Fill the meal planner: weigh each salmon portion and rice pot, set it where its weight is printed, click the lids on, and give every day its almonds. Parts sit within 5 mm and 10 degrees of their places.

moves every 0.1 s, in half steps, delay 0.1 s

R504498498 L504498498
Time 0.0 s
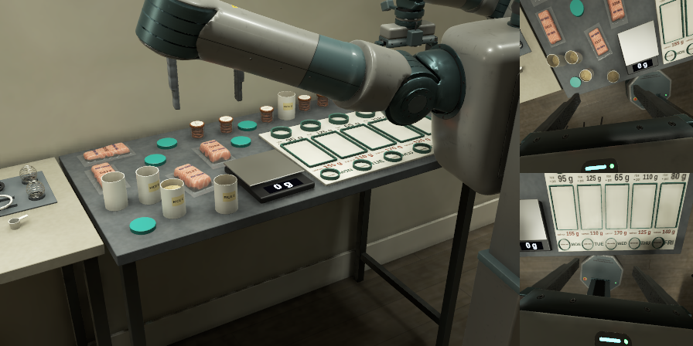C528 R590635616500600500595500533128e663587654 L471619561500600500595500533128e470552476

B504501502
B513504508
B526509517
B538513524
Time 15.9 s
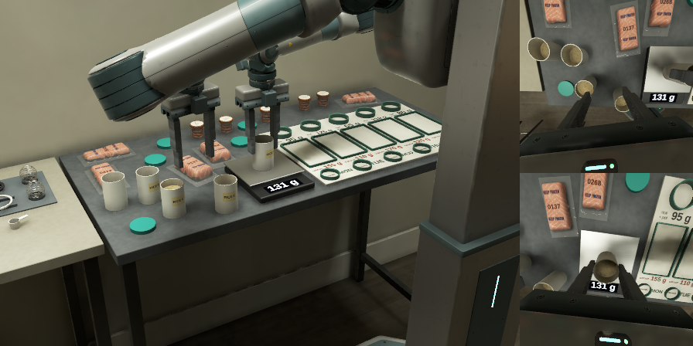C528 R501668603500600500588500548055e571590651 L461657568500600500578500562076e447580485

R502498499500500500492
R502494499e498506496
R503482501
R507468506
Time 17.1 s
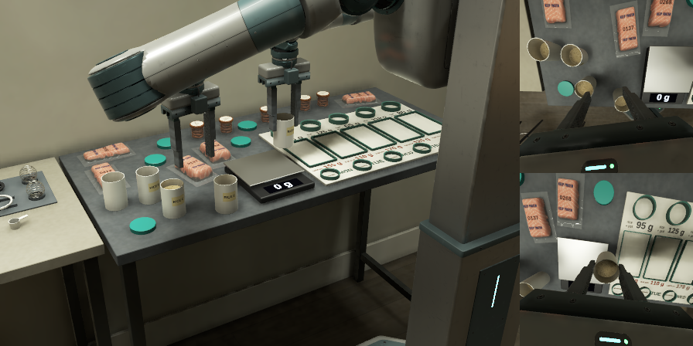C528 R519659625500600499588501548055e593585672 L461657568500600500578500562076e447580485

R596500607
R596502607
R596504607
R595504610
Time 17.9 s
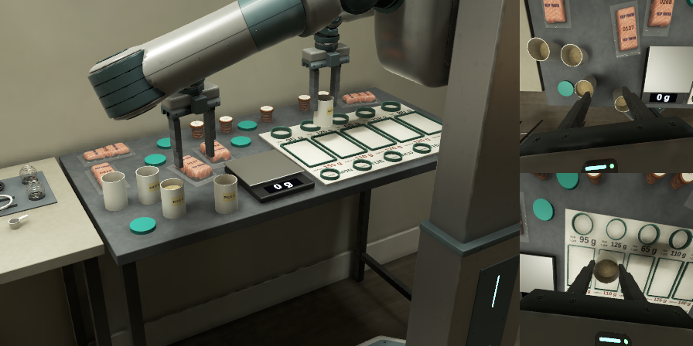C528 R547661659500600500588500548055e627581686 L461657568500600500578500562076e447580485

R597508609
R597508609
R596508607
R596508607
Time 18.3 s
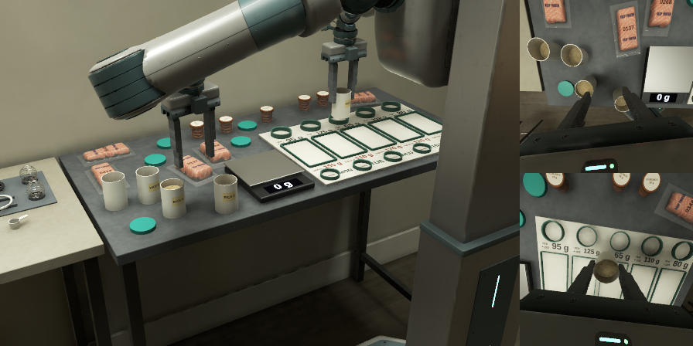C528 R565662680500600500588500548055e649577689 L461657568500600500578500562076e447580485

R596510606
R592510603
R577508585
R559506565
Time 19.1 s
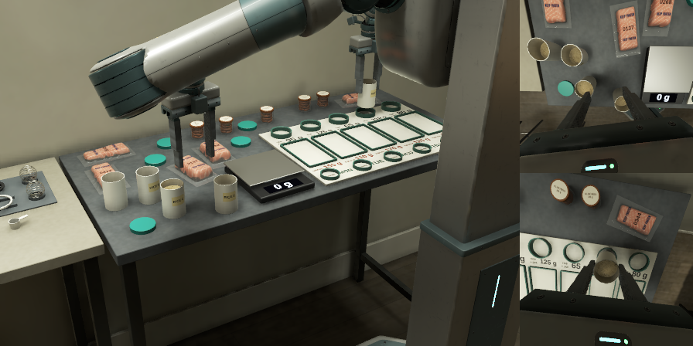C528 R585665704500600500588500548055e665574687 L461657568500600500578500562076e447580485

hold
R502510499 L519500493500504500500
R500524500 L539504489500508500500
R500536500 L569510481500518500500
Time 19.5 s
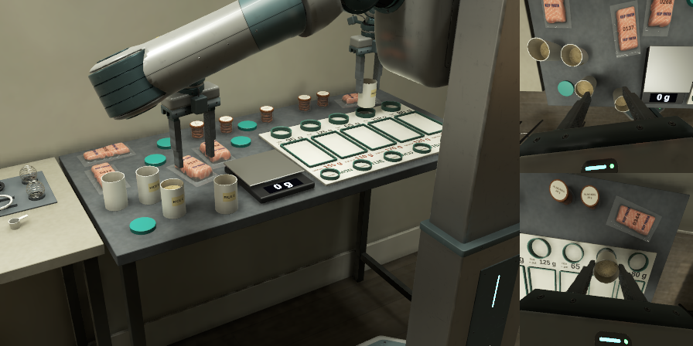C528 R585665704500600500588500548055e665574687 L462657568500600500579500562076e447580485

R500538500 L588514476500526500500
R502532499 L588514476500526500500
R502524499 L574512479500520500500
R501514497 L547506487
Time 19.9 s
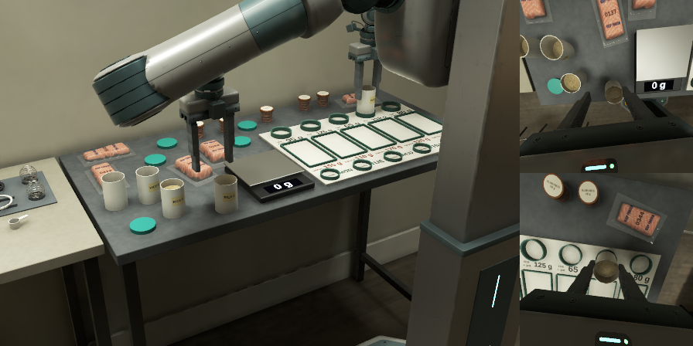C528 R585671704500600500588500548055e664577687 L474660565500600500585500552076e448584484

R502506499500500500513
L507500497500502500500
hold
hold
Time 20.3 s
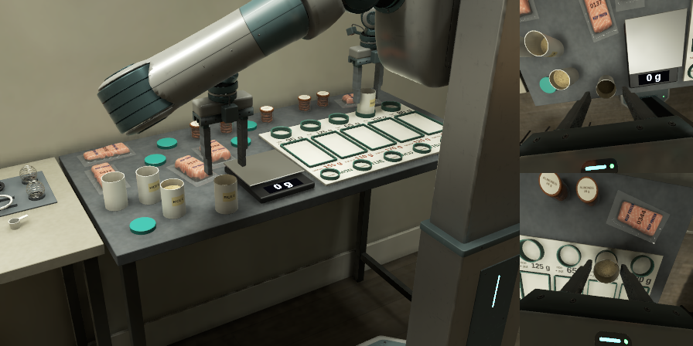C528 R585673704500600500588500548068e663578687 L479661564500600500588500548076e449586484

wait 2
R501496497
R501480497
R502458499 L502498499
R503426505
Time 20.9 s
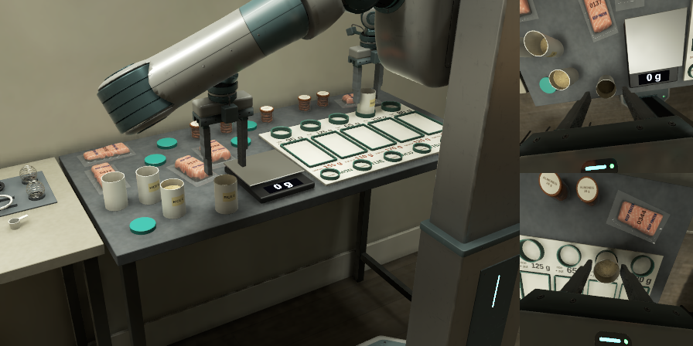C528 R585673704500600500588500548068e663578687 L479661564500600500588500548076e449586484

R503404512500502500500
R503410521500514500500
R502432528500526500503
R503460534498538501500
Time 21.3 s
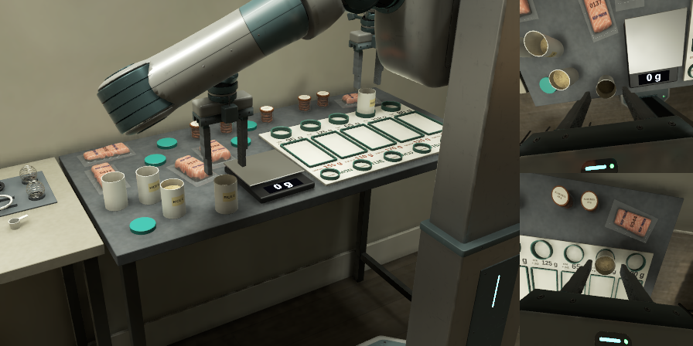C528 R585658706500600500590500544069e666571688 L479661564500600500588500548076e449586484

R502478537498544501500
R502490537500546500500
R501498535500546500503
R502504532500546500500
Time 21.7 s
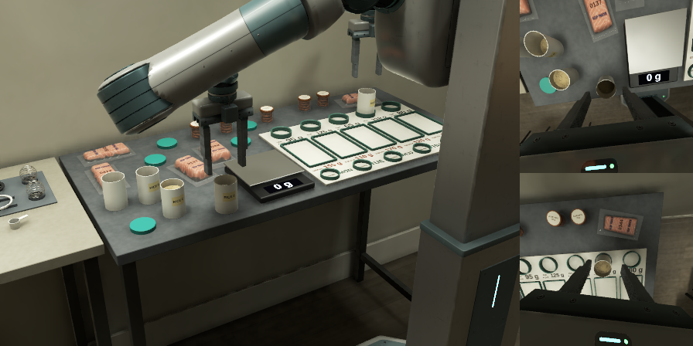C528 R585655712500600500598500521074e664570689 L479661564500600500588500548076e449586484

R503508530500546500500
R502510528502546499500
R503510525502546499500
R502510523501546502500
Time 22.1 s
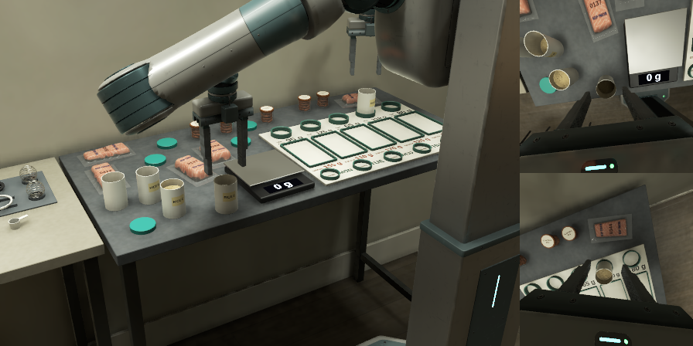C528 R585656718500600500600500495074e662571689 L479661564500600500588500548076e449586484

R502512523501546502503
R502512523501546502500
R502514523500544500500
R502514523500544500500
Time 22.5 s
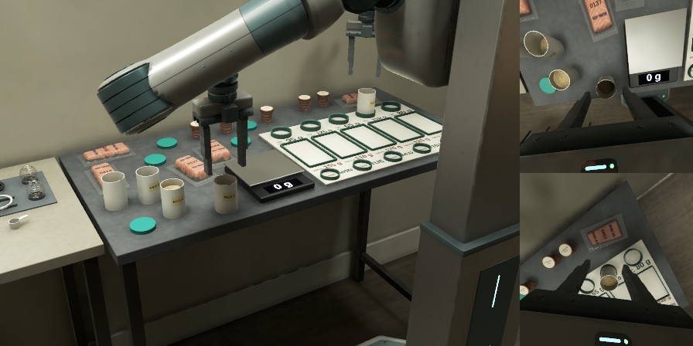C528 R584658722500600500595500469077e661573688 L479661564500600500588500548076e449586484

R502514523500546500500
R502514523502546499500e481504502
R502514523502546499500
R501516522502546499500
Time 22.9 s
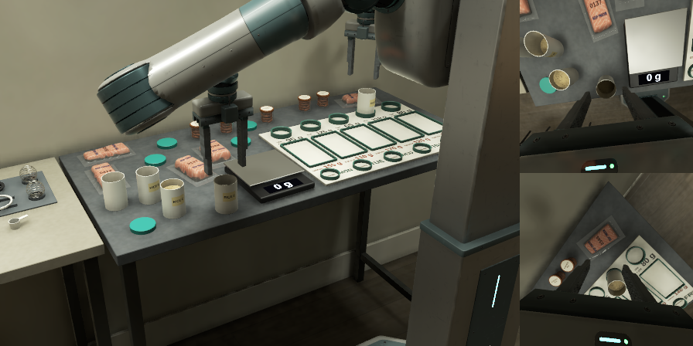C528 R584661725500600499585500448077e659574688 L479661564500600500588500548076e449586484

R502516523500546500500
R502518523500546500500
R503518525501546502500
R502520523501546502500
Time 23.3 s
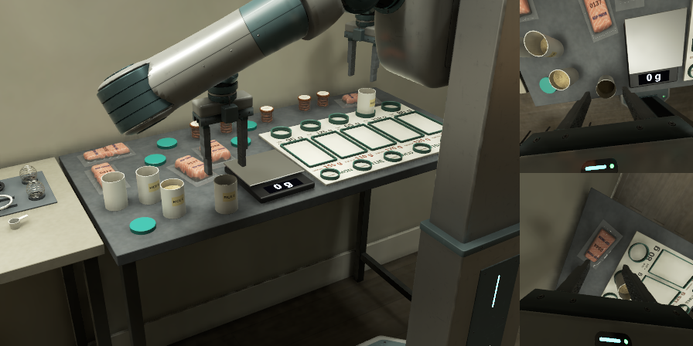C528 R584664729500600499569499428077e656576688 L479661564500600500588500548076e449586484

R501522526501546502500
R502524528500544500500
R503526530502542499500
R502526528502534499500
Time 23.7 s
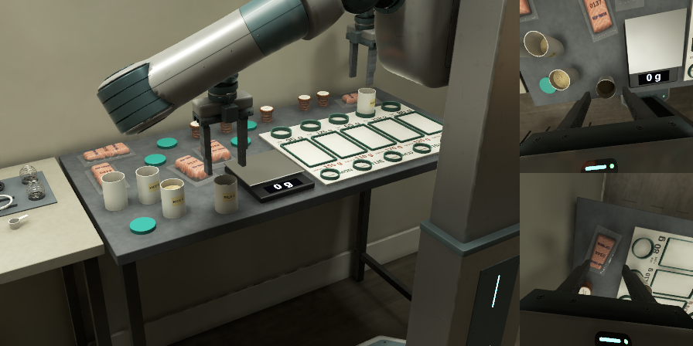C528 R584667734500600499548500412077e653578688 L479661564500600500588500548076e449586484

R502522523502526499500
R503514516
hold
hold
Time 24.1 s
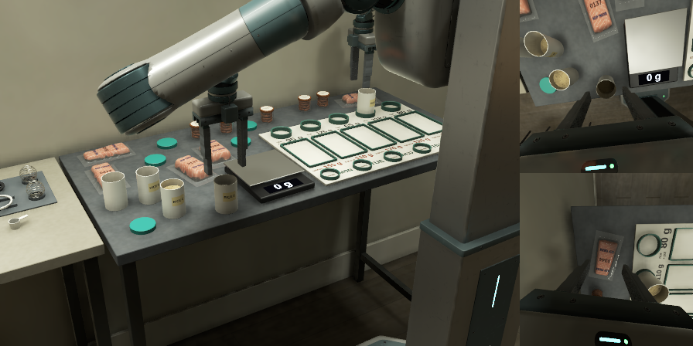C528 R584672738500600500532500405077e649580688 L479661564500600500588500548076e449586484

hold
hold
R503516501501502502500 L502512499
R503534501501506502500 L502528499
R503560501500508500500 L502554499
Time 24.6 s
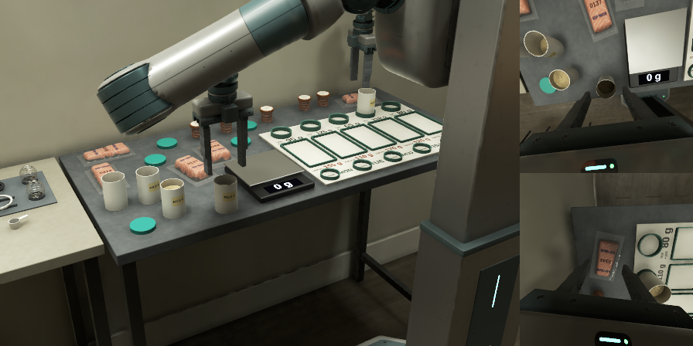C528 R584673739500600500531500405077e648582687 L479662564500600500588500548076e450588484

R503574501500510500500 L500572500
R503568501 L499570498
R502552499 L499558498
R504528498 L501534497
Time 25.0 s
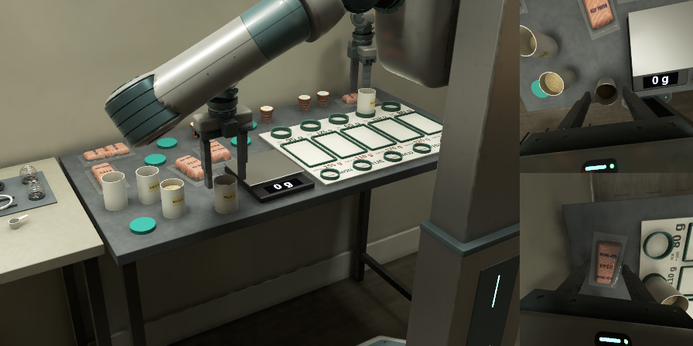C528 R585684739500600499527499404077e644587685 L479673564500600500588500548076e453594484

hold
hold
L502500499
hold
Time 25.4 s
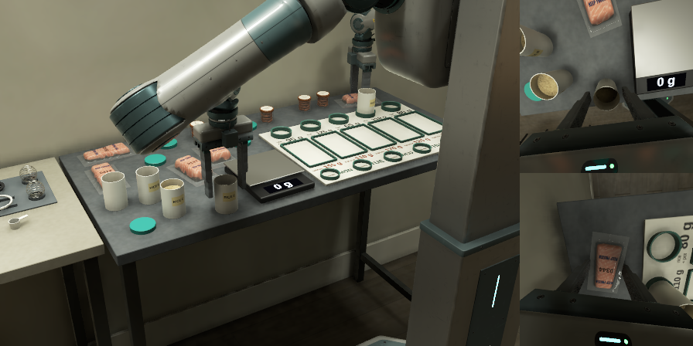C528 R585687739500600500527500404077e643588685 L479676564500600500588500548076e454595484

R502500499500500500460 L502498499500500500471
R502498499500500500460
R501498497500500500462
hold
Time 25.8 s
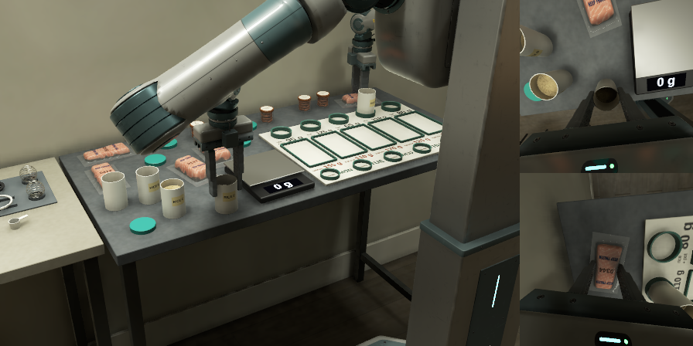C528 R585687739500600500527500404051e643588685 L479676564500600500588500548054e454595484

L502498499
L502498499500500500492
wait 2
L502490499
L502476499
R502490499 L496452500
R502476499 L486428502
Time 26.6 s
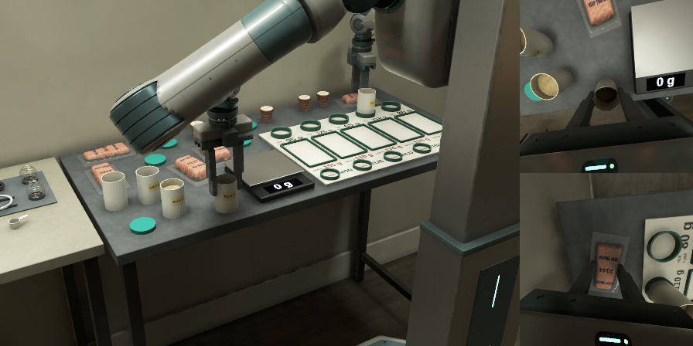C528 R585687739500600500527500404051e643588685 L479675564500600500588500548054e453594484

R502450499 L470408507e472448506
R501418497 L454400510e468434508
R493394485 L442402514
R482384466498498501500 L432410516
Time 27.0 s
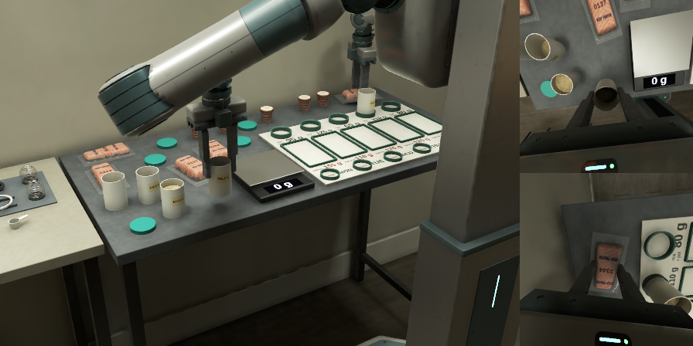C528 R584681739500600500527500404051e646585686 L475662565500600500588500548054e449586484

R466392441498492501500 L435424517
R450410417498482501500 L445442515
R437430397500472500500 L464462508
R431450384500466500500 L479480503
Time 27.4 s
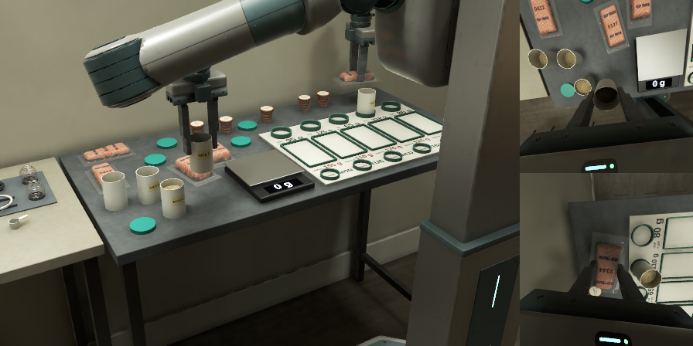C528 R578662729500600500532501405051e652576689 L463648568500600500588500548054e444573485

R426464380497460499500
R426476378497456499500 L499496498501500502500
R427484382497454499500
R429490385498452501500 L504498498
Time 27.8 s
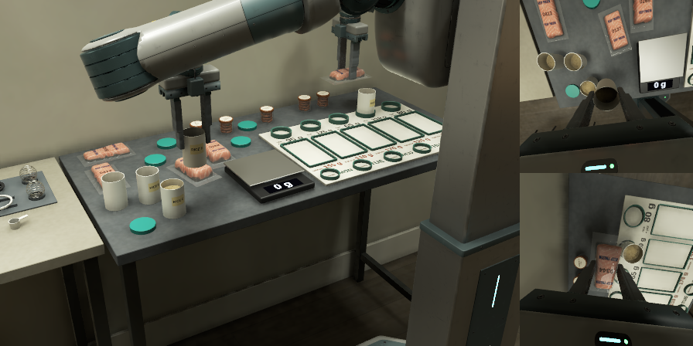C528 R568657713500600500550500413051e649575689 L461647568500600500588500548054e444572485

R433494390498452501500
R437498393498452501500
R438502396500452500500
R439504398500452500500
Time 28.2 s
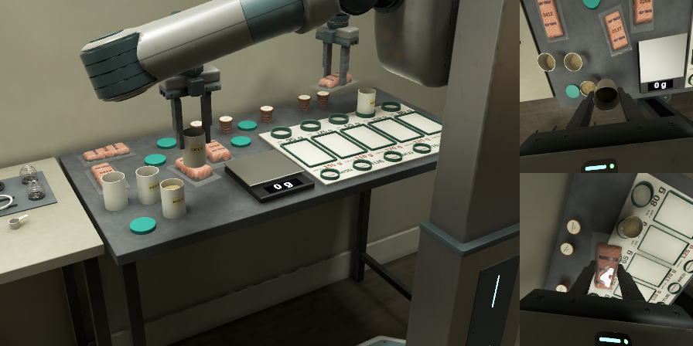C528 R555656692500600500573500432051e638576689 L461647568500600500588500548054e444572485

R441504402500452500500
R442506404498452501500
R442508404498452501500
R443508405499452503500
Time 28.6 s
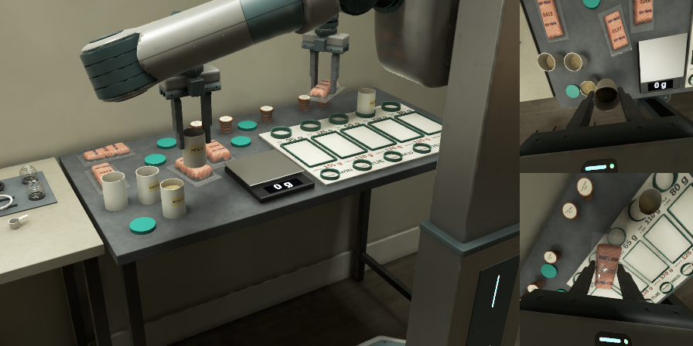C528 R546657678500600500588500452051e630577688 L461647568500600500588500548054e444573485

R442510404501452502500
R442512404501452502500
R442514404500452500500
R441514402500452500500
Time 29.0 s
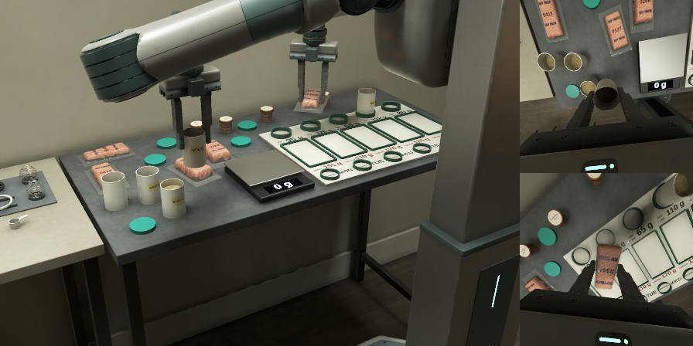C528 R537659662500600500597500477051e618579684 L461647568500600500588500548054e444573485

R440516400500452500500
R438518396498452501500
R437520393498454501500
R433524390501454502500
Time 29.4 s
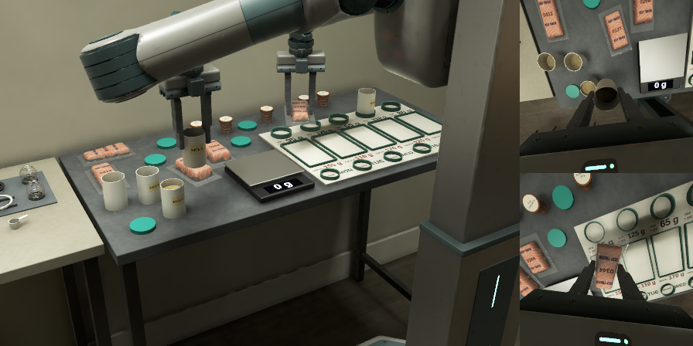C528 R525662644500600500600500508051e600582677 L461647568500600500588500548054e444573485

R430526387501454502500
R428528383501454502500
R427532382501458502500
R429536381501462502500
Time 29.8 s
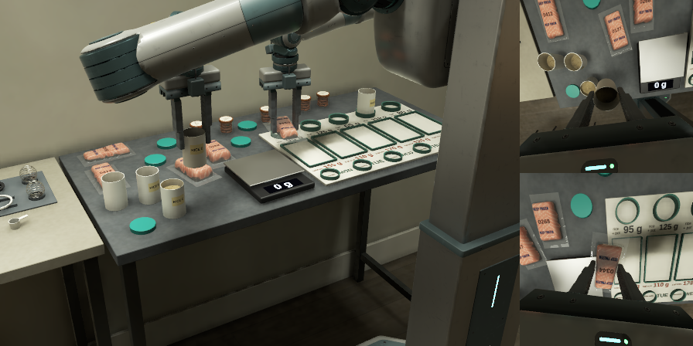C528 R513667625500600500594500534051e584585666 L461647568500600500588500548054e444573485

R434538392501472502500
R444536409499482503500
R463536435498490501500
R481536465
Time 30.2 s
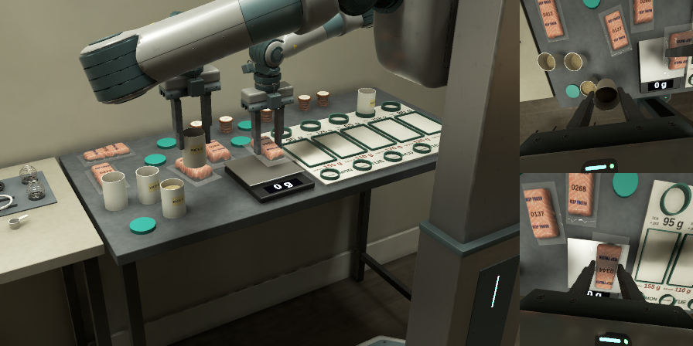C528 R503674608500600500588500548051e572589653 L461647568500600500588500548054e444573485

R495530485
R500518496501500502500
R502506499501500502526
hold
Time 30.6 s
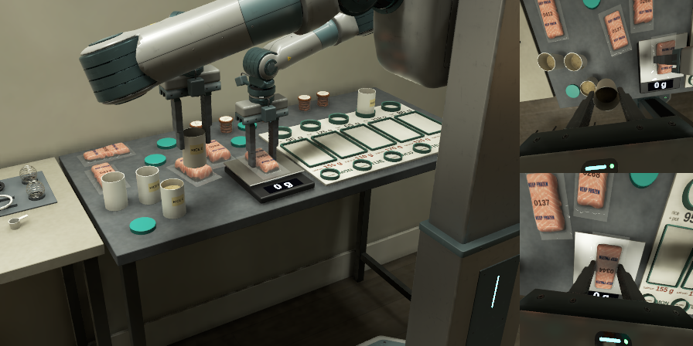C528 R501679605500600500587500549051e571592650 L461647568500600500588500548054e444573486

hold
hold
hold
hold
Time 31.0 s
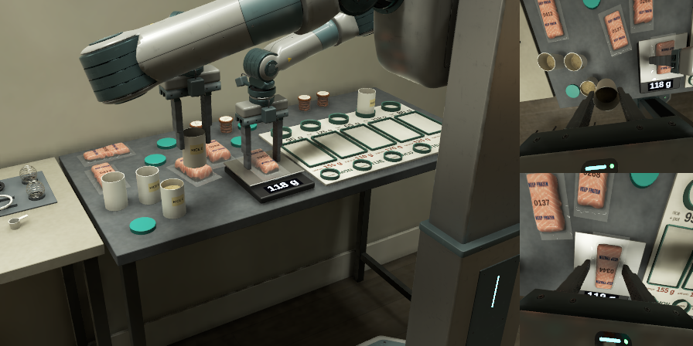C528 R501679605500600500587500549077e571592650 L461647568500600500588500548054e444573485

R504492498
R504482498
R504470498
R502458499
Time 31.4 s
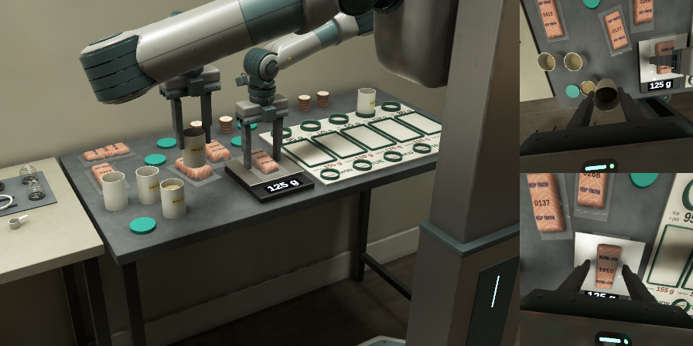C528 R501678605500600500587500549077e571591650 L461647568500600500588500548054e444573485

R502454499
R502460499
R504472500
R504484500
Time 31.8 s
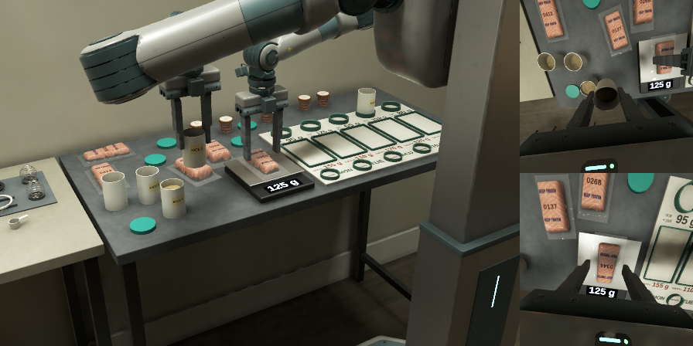C528 R501671605499600500587501549077e571587652 L461647568500600500588500548054e444573485

hold
hold
hold
R502508499
R503520496
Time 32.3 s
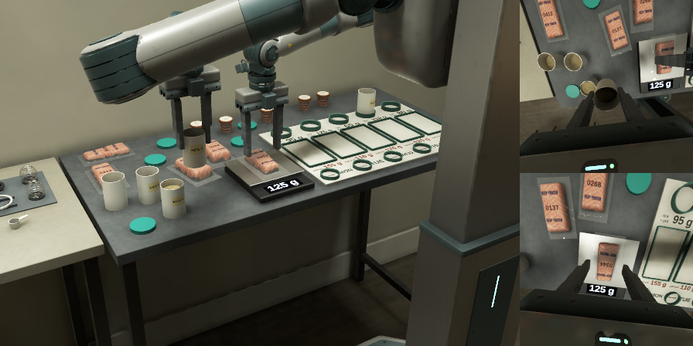C528 R501670605500600500587500549077e571587653 L461647568500600500588500548054e444573485

R503534496
R504540498
R502538499
R502530499
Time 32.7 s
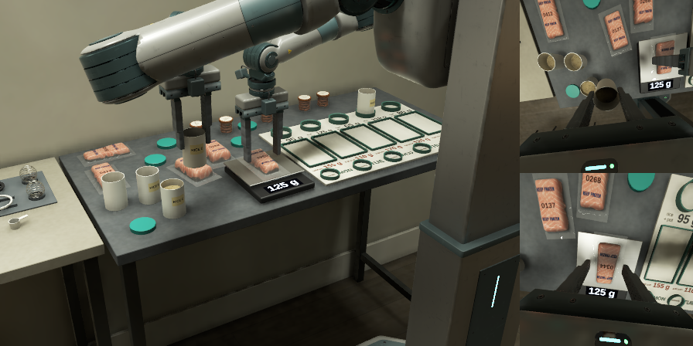C528 R501675605500600500587500549077e571590651 L461647568500600500588500548054e444573485

hold
R504506498
hold
R504500498500500500460
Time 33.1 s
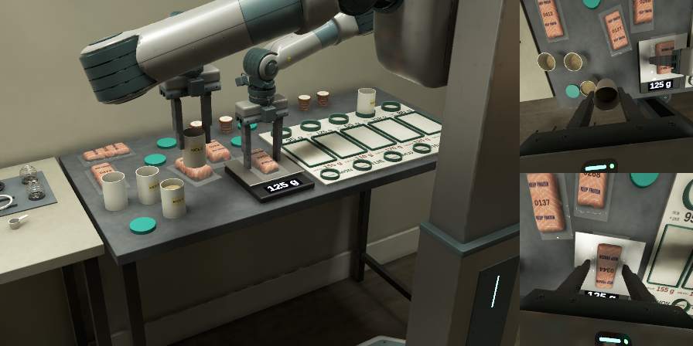C528 R501679605500600500587500549077e571591650 L461647568500600500588500548054e444573485

R503498501500500500460
R503498501500500500471
hold
hold
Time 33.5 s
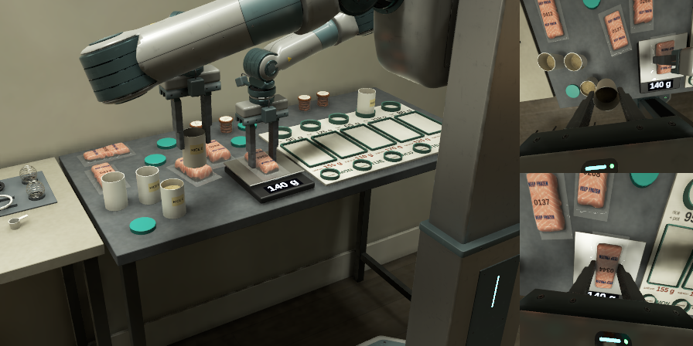C528 R501679605500600500587500549051e571591650 L461647568500600500588500548054e444573485

hold
hold
hold
R504496498 L505498502
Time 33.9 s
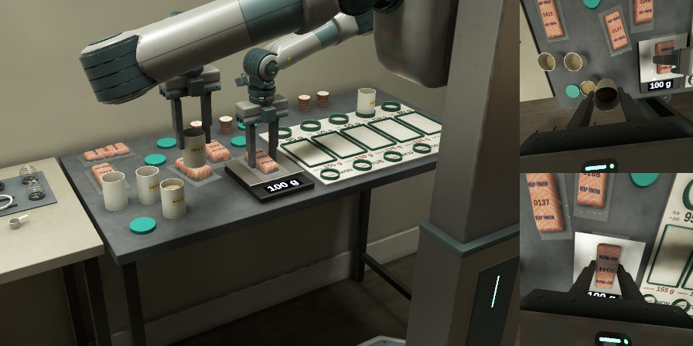C528 R501679605500600500587500549051e571591650 L461647568500600500588500548054e444573485

R504486498 L517500512
R504474500 L533506524
R518470509 L559512545
R539472522 L580520567500500500500
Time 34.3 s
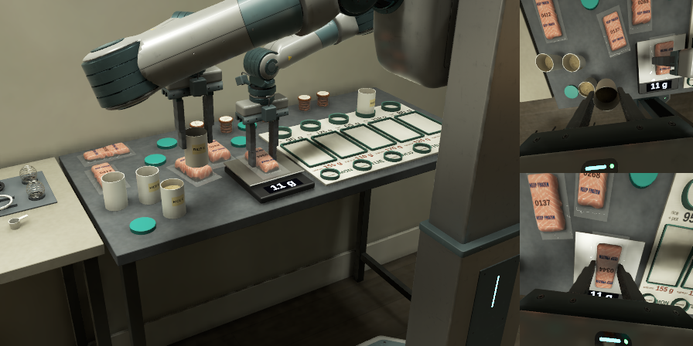C528 R501677605500600500587500549051e571590651 L464648571500600500588500548054e445582489

R568478541 L595524581e518624615
R592482556 L605528588e510592630
R608488566 L608530589e502560636
R616492569 L608532589e503544635
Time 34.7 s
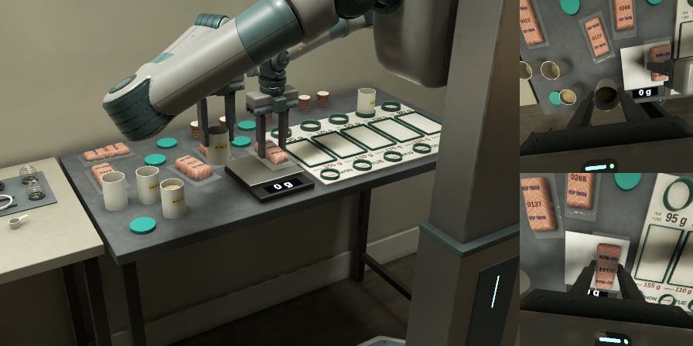C528 R512673612499600500587501549051e582588663 L478652584499600500588501548054e448600510

R617494571 L604536586e512540634
R617496571501502497500 L600542581e521542625
R619498570 L585546569e529546601
R619500570 L567548555
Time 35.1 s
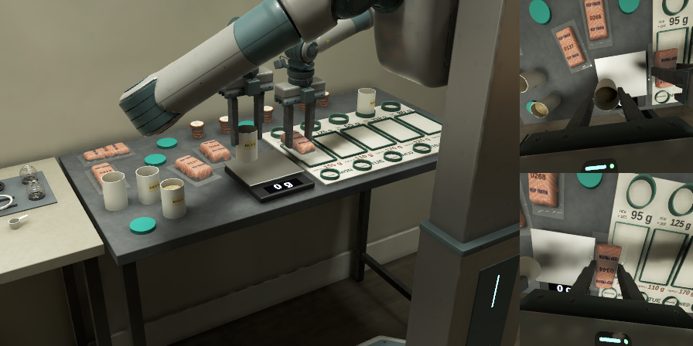C528 R530673624499600500587501549051e599586675 L495659598499600500588501548054e450608531

R620500572 L544544533
R618500573500500500500 L525538515
R617500571 L511526504
R617500571 L504512500500500500522
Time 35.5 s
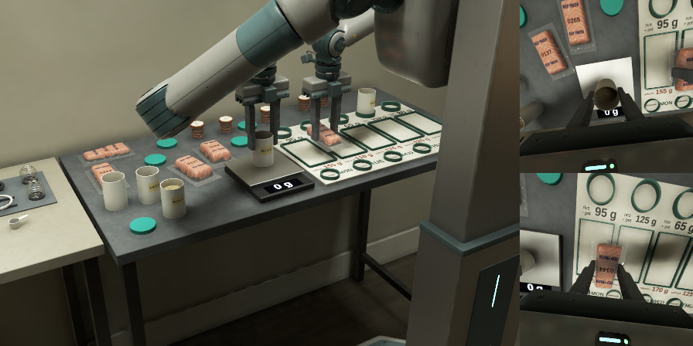C528 R549673637500600500587500548051e620583684 L502667604500600500588500548054e454613535

R620502572 L502504499
R618502573 L502500499500500500500
R620502572
R617502571 L502496499
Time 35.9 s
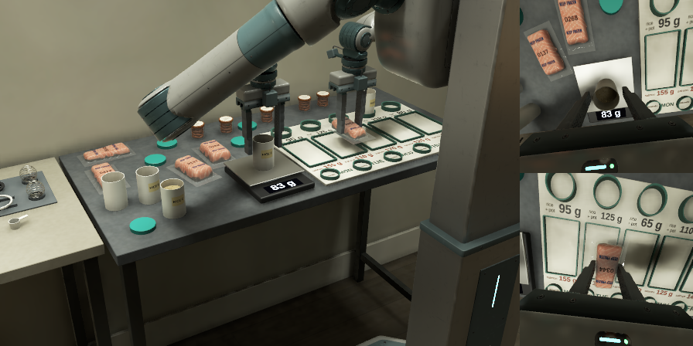C528 R568674649499600500587501548051e642579688 L502668604500600500588500548076e454613535

R617502571 L501482497
R617504571 L501462497e483472517
R615504572502502499500 L499432503e463440535
R611504567 L493412508e454420543
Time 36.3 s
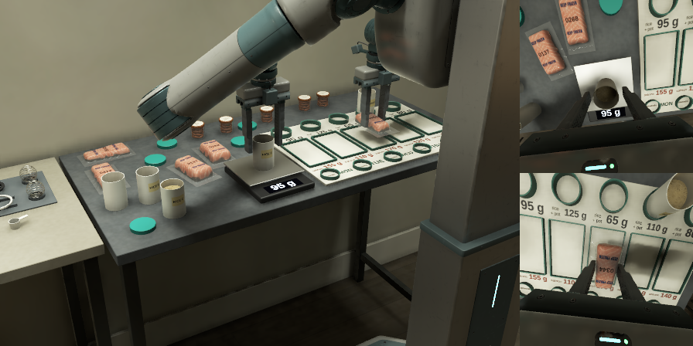C528 R585674660499600500587501548051e659576688 L502666604500600500588500548076e453612536

R592502556 L479414521e453418542
R568500541 L464432532e460422536
R541500523 L442464551499496498500e471438527
L426494568500494500500
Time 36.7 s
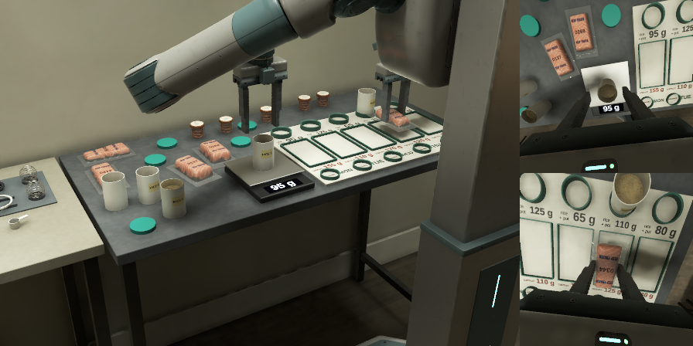C528 R600675670499600500588500548051e676571685 L499653607499600500588500548076e446599542

L416524576500492500500
L416542579500492500500
L416556579
L418564576503494501500
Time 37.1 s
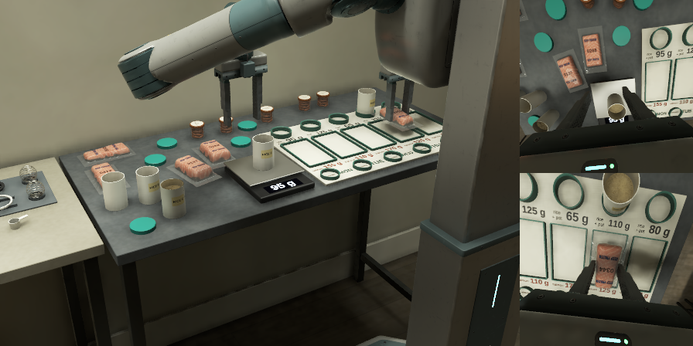C528 R603675671500600500588500548051e678571685 L484656620500600499586500552076e445595547

L421570572503494501500
L427570567503494501500
L441560554
L457546540502496504500
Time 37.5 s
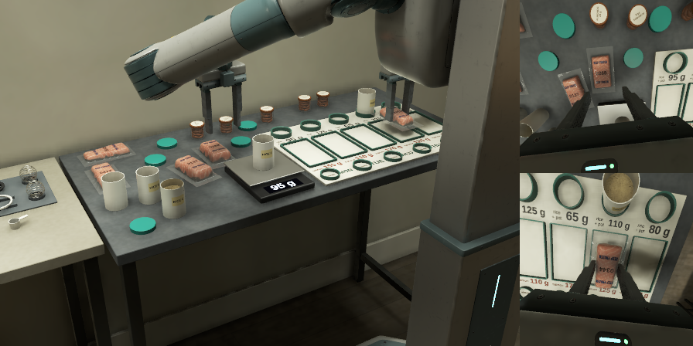C528 R603675671500600500588500548051e678571685 L473665631501600499584500554076e447597550

L475528523
hold
L498504501503500501500
hold
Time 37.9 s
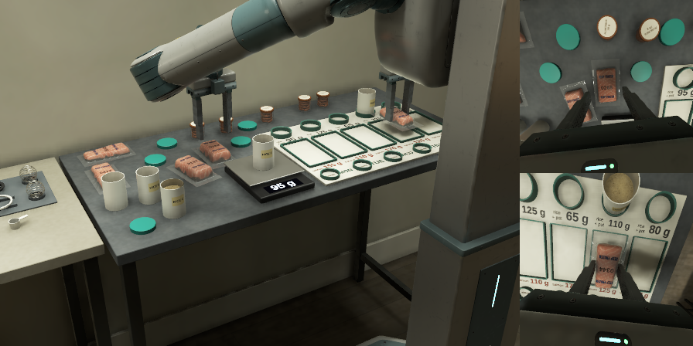C528 R603675671500600500588500548051e678571685 L467672636500600500583501555076e448599553

L501498497
hold
R500504500 L500506500500502500500
R500516500 L501522502500508500500
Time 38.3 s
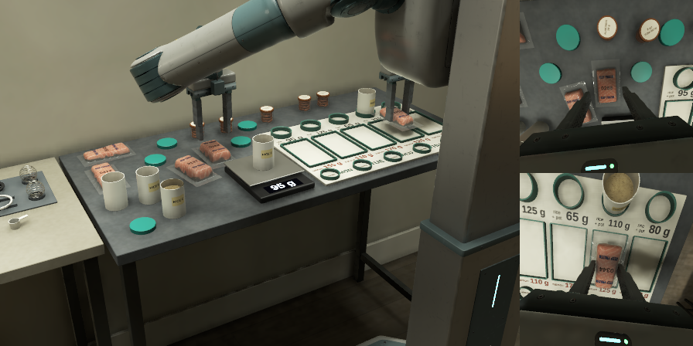C528 R603675671500600500588500548051e678571685 L467672636500600500583500555076e448599553

R499530498 L501546502500512500500
R501540497 L502568504500514500500
R501540497 L501574502500512500500
R499532498 L500562500
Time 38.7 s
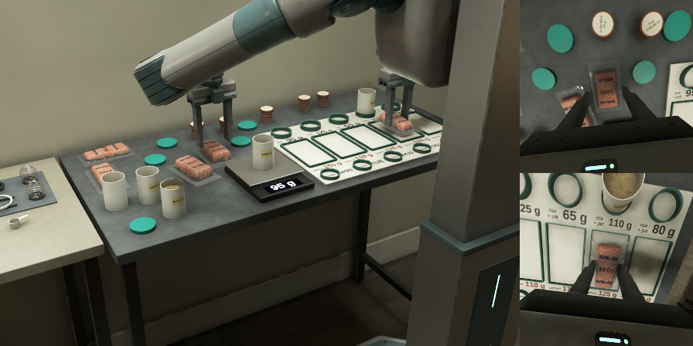C528 R603681672500600500588500548051e677574684 L467682637500600500587500549076e451602554

R499520498 L502540499
R501510497500500500500 L501520497
hold
L499500498
